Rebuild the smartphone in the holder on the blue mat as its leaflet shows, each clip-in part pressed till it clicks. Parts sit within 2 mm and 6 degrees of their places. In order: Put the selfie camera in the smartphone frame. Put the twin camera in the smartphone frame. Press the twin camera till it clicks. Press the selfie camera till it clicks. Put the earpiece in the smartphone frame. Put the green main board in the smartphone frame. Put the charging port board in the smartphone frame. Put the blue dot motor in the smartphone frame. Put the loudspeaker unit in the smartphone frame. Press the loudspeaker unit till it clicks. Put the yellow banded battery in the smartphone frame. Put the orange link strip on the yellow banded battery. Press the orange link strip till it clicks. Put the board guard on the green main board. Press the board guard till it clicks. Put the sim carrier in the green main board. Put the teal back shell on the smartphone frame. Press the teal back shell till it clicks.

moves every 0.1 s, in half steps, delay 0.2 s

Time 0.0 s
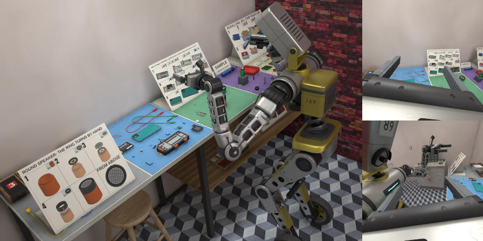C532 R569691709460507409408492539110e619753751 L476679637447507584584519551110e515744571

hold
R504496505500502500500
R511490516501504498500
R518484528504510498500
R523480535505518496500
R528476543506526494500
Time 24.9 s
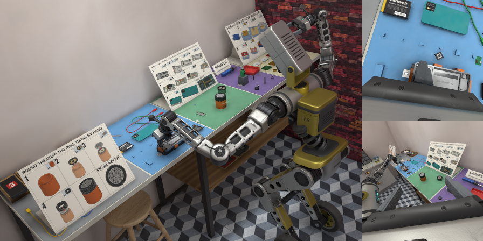C532 R615691751407534484483500599110e680743756 L431772637464586536570500571000e504756579

L506490490504480505500
L505496489506472509500
L505498489508468510500
L505498489505466510500
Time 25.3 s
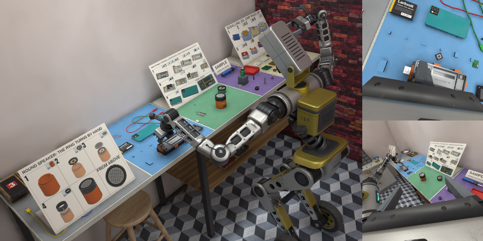C532 R615691751407534484483500599110e680743756 L432769635458584533562500579000e504756578

L505498489505464510500
L505498489505464510500
L506500487504464512500
L507502488503464514500
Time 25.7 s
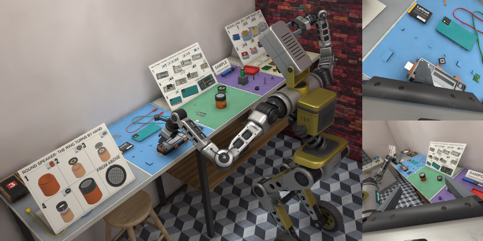C532 R615691751407534484483500599110e680743756 L433768633444579524539500592000e508762577

L506500490502466513500
L506502490501466510500
L505502489500464512500
L506500490501464514500e495482492
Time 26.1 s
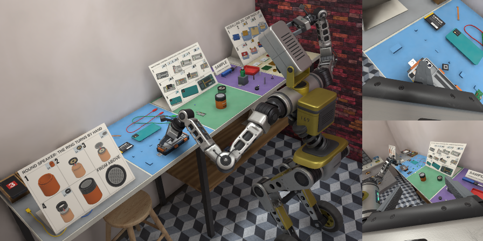C532 R615691751407534484483500599110e680743756 L434768630432573509513500599000e510766577

L506500490499464513500e490456482
L507502488498466511500e484436481
L506504490498466511500e478422486
L507506493498466511500e473412498
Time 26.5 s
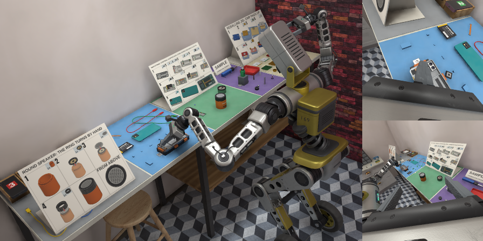C532 R615691751407534484483500599110e680743756 L436768628425565489486500599000e509762575

L505504491498470511500e477432507
L502504492498476508500
L502508497498484503500
L503510499499492502500e496506507
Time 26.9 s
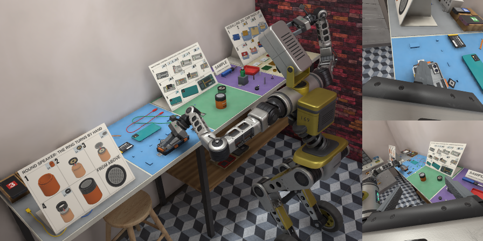C532 R615691751407534484483500599110e680743756 L437769626425558468461500592000e503746576

L503510499e498490499
L500508500e500490496
L500512500
L502516501
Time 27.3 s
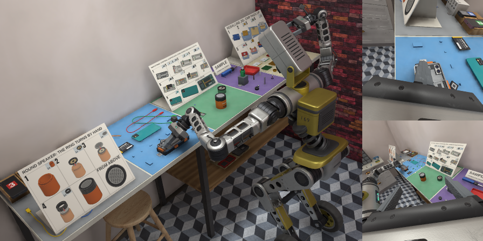C532 R615691751407534484483500599110e680743756 L437771625426557465458500591000e502746577

L501520503
L501526503
L501532503
L502534501
